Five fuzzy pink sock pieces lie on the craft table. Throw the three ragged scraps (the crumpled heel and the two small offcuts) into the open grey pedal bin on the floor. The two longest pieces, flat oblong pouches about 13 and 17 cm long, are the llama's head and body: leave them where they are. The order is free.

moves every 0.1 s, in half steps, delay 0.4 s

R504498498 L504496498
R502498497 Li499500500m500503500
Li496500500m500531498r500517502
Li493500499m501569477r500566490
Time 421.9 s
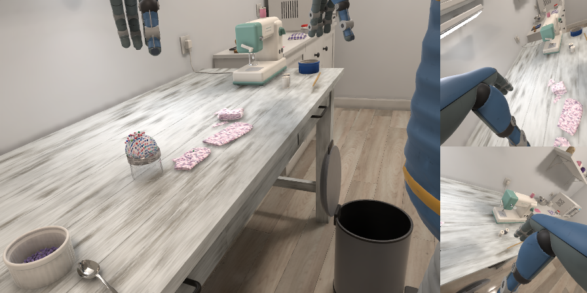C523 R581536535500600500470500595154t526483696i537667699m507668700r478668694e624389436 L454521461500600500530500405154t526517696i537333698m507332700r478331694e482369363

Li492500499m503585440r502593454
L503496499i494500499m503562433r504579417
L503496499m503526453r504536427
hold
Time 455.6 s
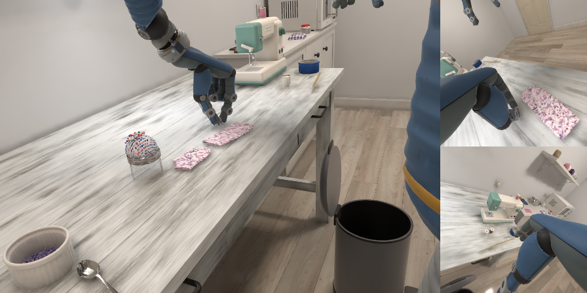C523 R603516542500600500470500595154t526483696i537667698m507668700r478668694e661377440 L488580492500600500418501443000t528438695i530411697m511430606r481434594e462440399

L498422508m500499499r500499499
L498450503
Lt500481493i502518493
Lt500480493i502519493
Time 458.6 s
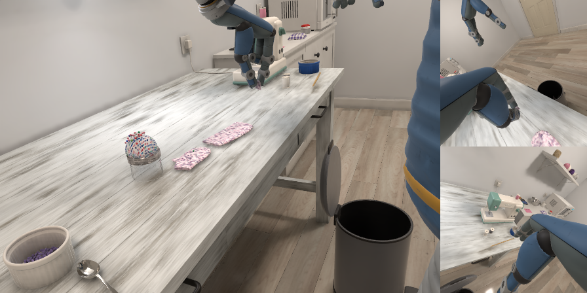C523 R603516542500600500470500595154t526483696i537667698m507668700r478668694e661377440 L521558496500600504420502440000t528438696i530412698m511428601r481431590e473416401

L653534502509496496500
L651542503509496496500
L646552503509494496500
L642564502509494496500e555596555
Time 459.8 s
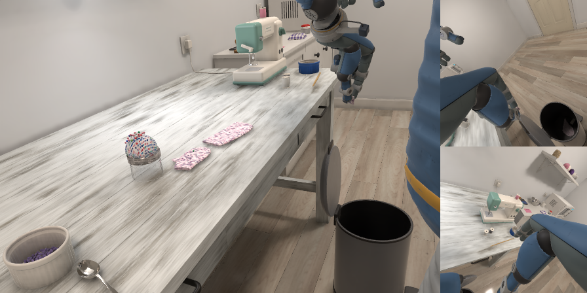C523 R603516542500600500470500595154t526483696i537667698m507668700r478668694e661376440 L588578500499599515426509433000t528438696i530412698m511428601r481431590e503436423

L553644497511494497500
L542648497511494497500
L533650497511496497500
L524652496511496497500e534690448
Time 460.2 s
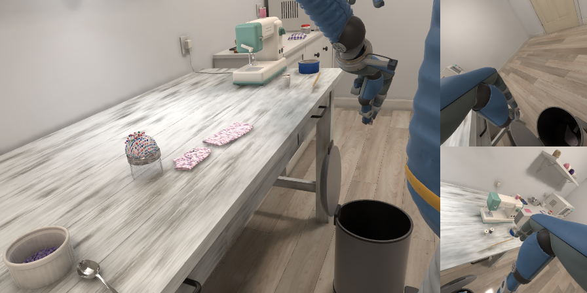C523 R603516542500600500470500595154t526483696i537667698m507668700r478668694e661376440 L602597500499598519428512431000t528438696i530412698m511428601r481431590e511458427

L517654496511496497500
L510656495509494496500
L503654495509494496500
L499650494509494496500
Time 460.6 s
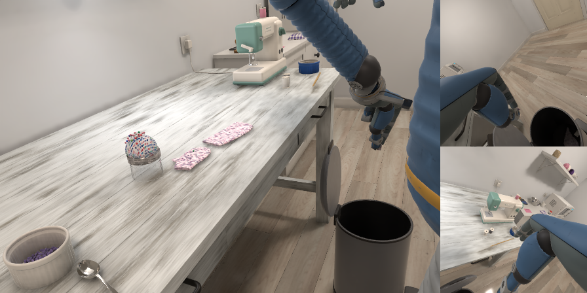C523 R603516542500600500470500595154t526483696i537667698m507668700r478668694e660376440 L610620501498598522430514430000t527438696i530412698m511428601r481431590e518482425

L497642493511496497500
L493622493510496499500t501487495i502513495m500500503r500502503
L491596488t500502499i500498499m500505507r500502508
L486564484t499514502i498486502m499502515r500504514
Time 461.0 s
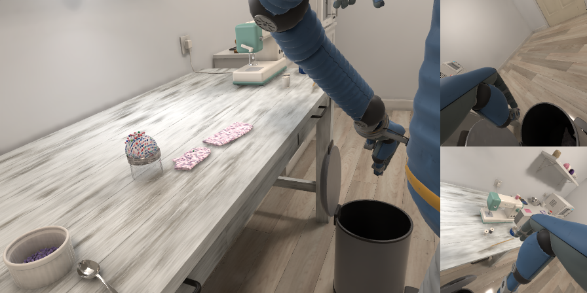C523 R603516542500600500470500595154t526483696i537667698m507668700r478668694e661377440 L613643501498597525432517429000t527438696i530412698m511428601r481431590e526507417

L488536485t499516502i498484502m499501509r500500511
Lt499515502i498486502m500500505r500501508
Lt500506500i499495500m500500504r500501504
Lt500501500
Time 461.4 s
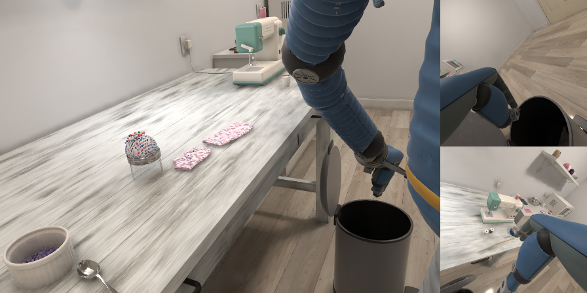C523 R603516542500600500470500595154t526483696i537667698m507668700r478668694e661377440 L614663502499596527433520428000t527439696i530411698m511429604r481433593e538529404

Lm500500504
L499492494i500501500m500499503
hold
L500488496t500504500i499496500
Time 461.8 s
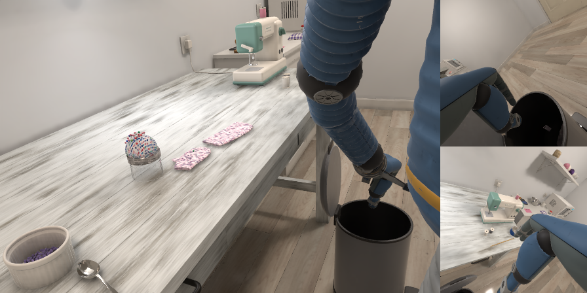C523 R603516542500600500470500595154t526483696i537667698m507668700r478668694e661377441 L612668501499596529434521428016t526455698i528395700m511431615r482435606e542535398

L503472499t500513500i498488500
L504452498t500518500i498482500e466466533
L507422497
L507398493
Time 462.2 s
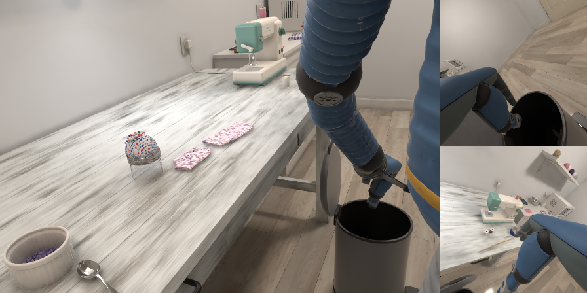C523 R603516542500600500470500595154t526483696i537667698m507668700r478668694e661377441 L612669501499596529434521428016t526455698i528396700m511430619r482436606e542535397

L508380491
L506372487e440382578
L506368487e451376573
L507366485e460380565
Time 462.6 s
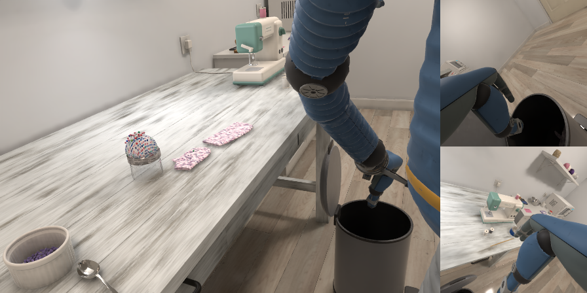C523 R603516542500600500470500595154t526483696i537667698m507668700r478668694e661377441 L613663501499595530434522428040t526471698i526379700m511430620r482436606e536531401

L507368488e471378559
L509374489e480384551
L507392493e488400542
L506414494
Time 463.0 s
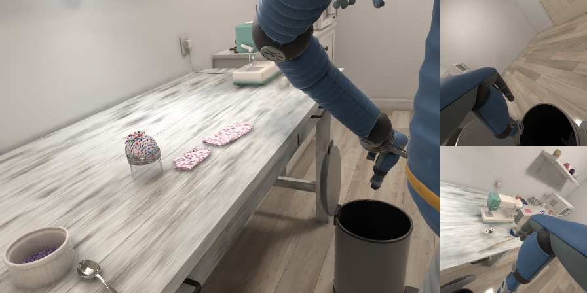C523 R603516542500600500470500595154t526483696i537667698m507668700r478668694e661377441 L615644500499595531434523428044t526473698i526377700m511430620r482436606e523515413

L503444495
hold
hold
hold
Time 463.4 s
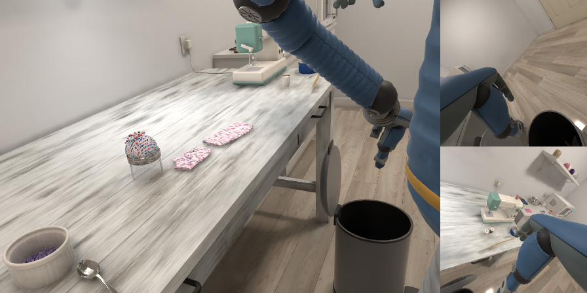C523 R603516542500600500470500595154t526483696i537667698m507668700r478668694e661377441 L616625499499595531434523428044t526473698i526377700m511430620r482436606e517498420

hold
hold
hold
L498496499
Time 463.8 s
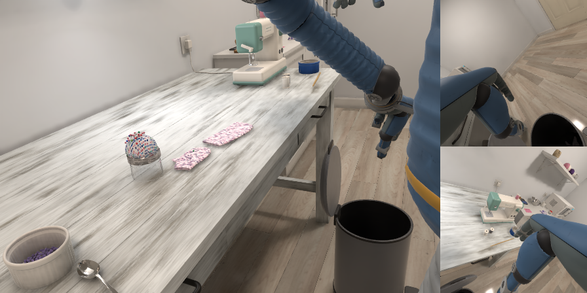C523 R603516542500600500470500595154t526483696i537667698m507668700r478668694e661377441 L617618498499596530434521428044t526473698i526377700m511430620r482436606e516491423

hold
hold
L498496499
hold
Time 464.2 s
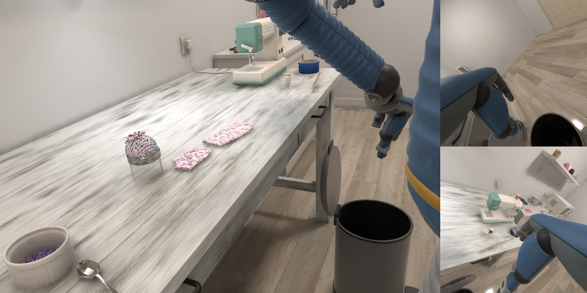C523 R603516542500600500470500595154t526483696i537667698m507668700r478668694e661377440 L617618498499596529434521428044t526473698i526377700m511430620r482436606e517490423

hold
hold
hold
hold
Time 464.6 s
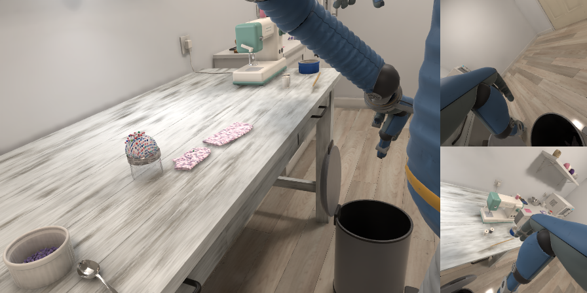C523 R603516542500600500470500595154t526483696i537667698m507668700r478668694e661377440 L617618499499596529434521428044t526473698i526377700m511430620r482436606e517490423

done
